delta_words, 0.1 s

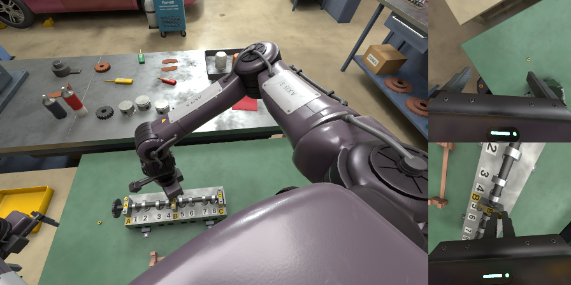R -140 650 256, 0 100 0, -54 0 84, 9. L -496 610 90, 0 100 0, 41 0 91, 110. Base. Head -36 54. Camera 792, 0 81 59, 100 0 0

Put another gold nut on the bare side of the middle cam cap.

R right 1 down 2 away 1 cw 11 tipright 1 close 9 L right 0 B500500500
